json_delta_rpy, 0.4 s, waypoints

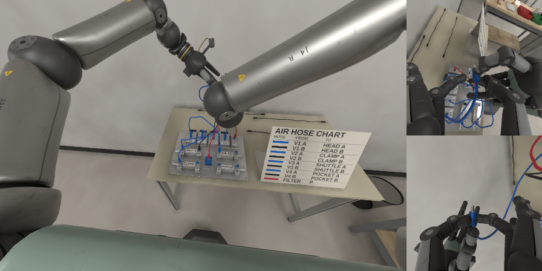R 634 -13 1265, 96 7 -26, -27 24 -93, 6, tips 0 -14 129, 23 78 145, 0 10 131, -23 79 145. L 634 4 1276, -12 -74 -67, -97 -7 25, 30, tips 0 25 145, 23 -101 131, 0 -22 146, -23 -103 129. Base. Head 6 49. Camera 134 8 1555, 65 7 -76, 10 -99 0

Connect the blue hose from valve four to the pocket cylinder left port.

{"right": {"position": {"x": -0.3, "y": 0.3, "z": 0.2}, "grip": 0.00, "thumb": {"thumb_x": 0.0, "thumb_y": 15.4, "thumb_z": -10.7}, "index": {"index_x": 0.0, "index_y": -0.1, "index_z": 0.1}, "middle": {"middle_x": 0.0, "middle_y": -25.2, "middle_z": -19.4}, "ring": {"ring_x": 0.0, "ring_y": -0.1, "ring_z": 0.1}}, "left": {"position": {"x": -0.2, "y": -2.2, "z": -3.0}, "rotation": {"roll": -0.1, "pitch": -0.1, "yaw": 0.1}, "grip": 0.24, "thumb": {"thumb_x": 0.0, "thumb_y": -1.0, "thumb_z": 0.0}, "index": {"index_x": 0.0, "index_y": -2.2, "index_z": -2.2}, "middle": {"middle_x": 0.0, "middle_y": -0.3, "middle_z": 0.1}, "ring": {"ring_x": 0.0, "ring_y": -0.5, "ring_z": 0.4}}, "head": {"pan": 0.1, "tilt": -0.1}}
